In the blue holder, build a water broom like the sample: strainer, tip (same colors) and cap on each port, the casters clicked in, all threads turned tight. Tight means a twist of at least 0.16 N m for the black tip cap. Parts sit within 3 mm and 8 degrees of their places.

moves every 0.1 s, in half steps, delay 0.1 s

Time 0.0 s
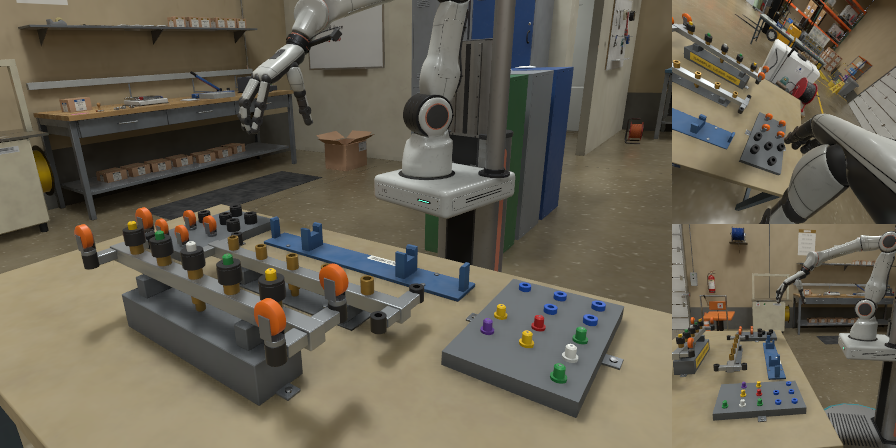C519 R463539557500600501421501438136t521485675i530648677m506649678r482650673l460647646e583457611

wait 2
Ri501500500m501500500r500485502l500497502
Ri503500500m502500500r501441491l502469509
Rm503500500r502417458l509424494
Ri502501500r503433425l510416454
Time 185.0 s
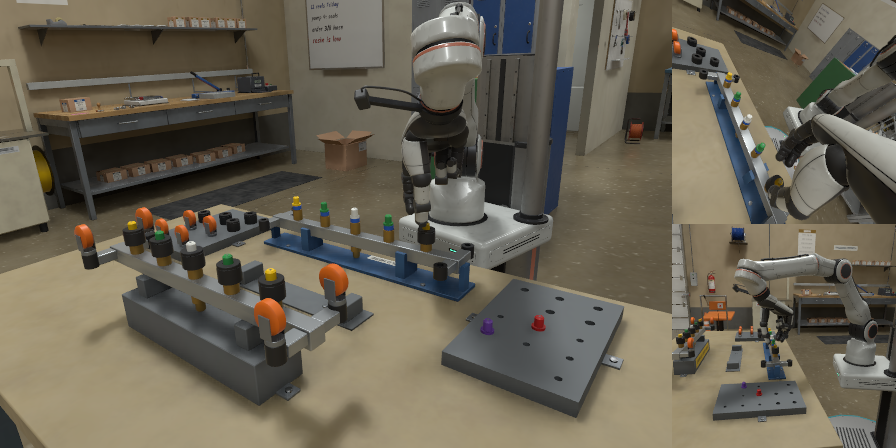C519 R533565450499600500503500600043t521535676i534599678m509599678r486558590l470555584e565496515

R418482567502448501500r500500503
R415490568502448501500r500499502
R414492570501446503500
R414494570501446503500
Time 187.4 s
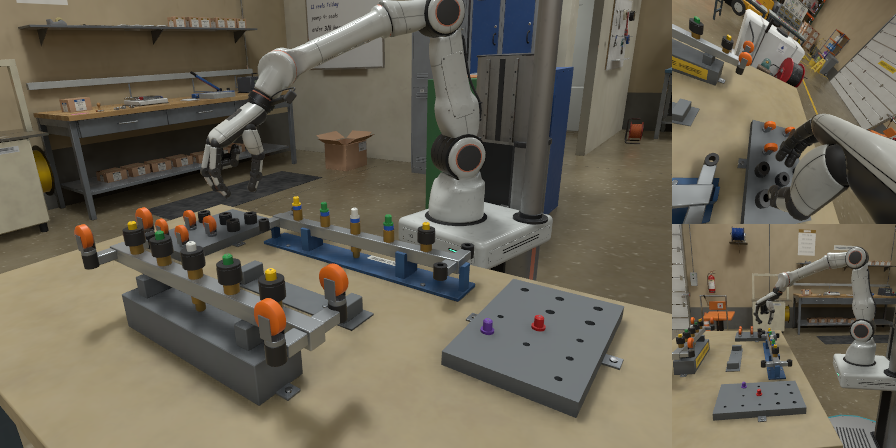C519 R437572521501600501410502457043t521535676i534599678m509599678r486557594l470555585e563479563

R456536536499474502500
R465544527499480502500
R478548519499486502500
R490532510
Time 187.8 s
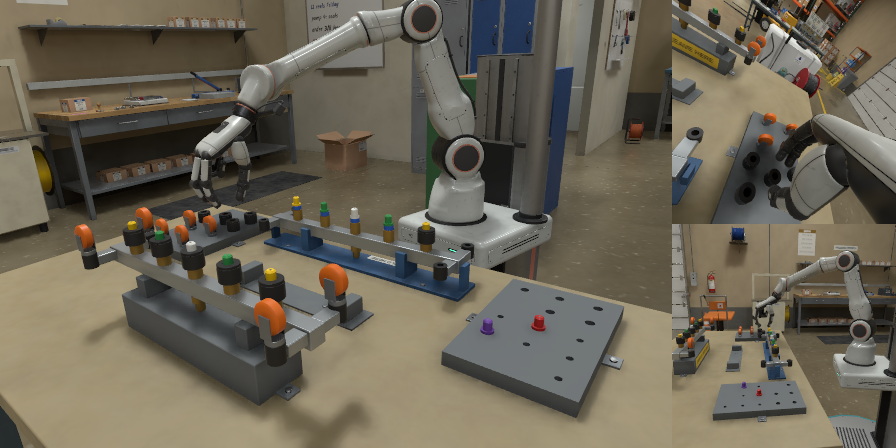C519 R428582528501600501419502441043t521535676i534599678m509599678r486557594l470555585e549483564

hold
R502496501
hold
hold
hold
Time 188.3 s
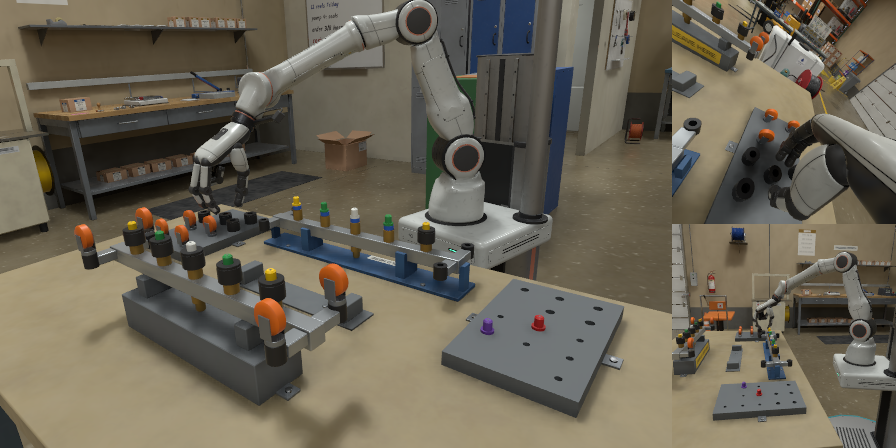C519 R428583529501600501420501441043t521535676i534599678m509599678r486557594l470555585e548483564

R503498499
R504500498
hold
R503498499
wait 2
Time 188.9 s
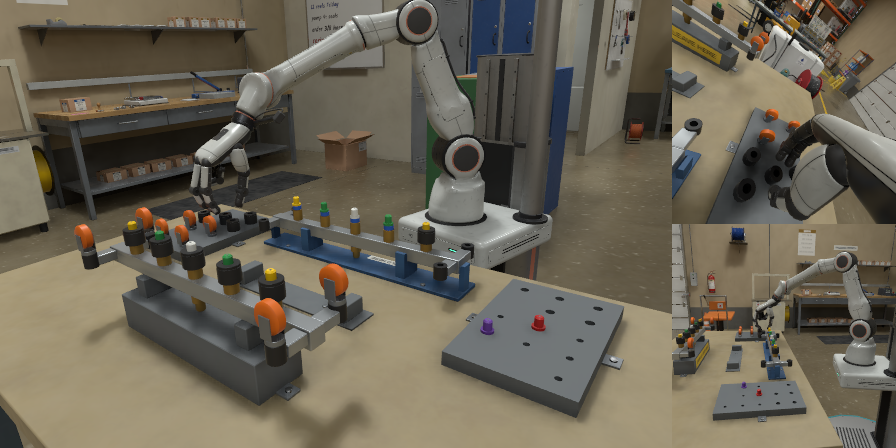C519 R428584528501600501420501441043t521535676i534599678m509599678r486557594l470555585e548483564

R499508497
R496520495
R497526498
R500526500
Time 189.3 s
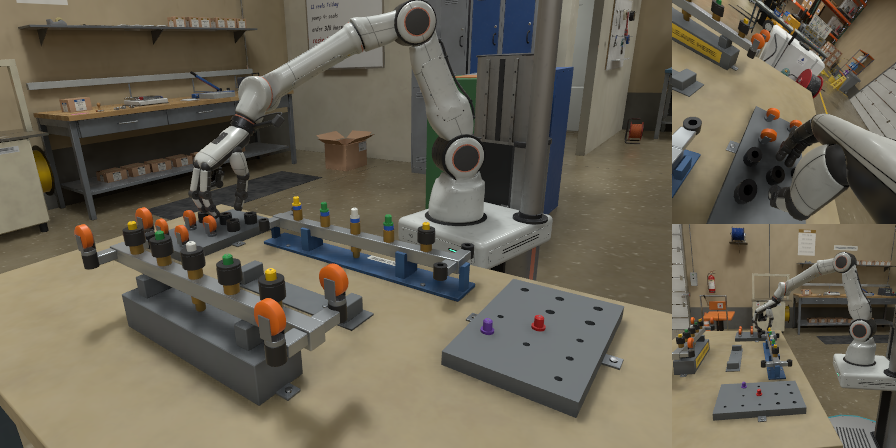C519 R427586528501600501420501441043t521535676i534599678m509599678r486557594l470555585e547484564

R503520499
R502514501
hold
hold
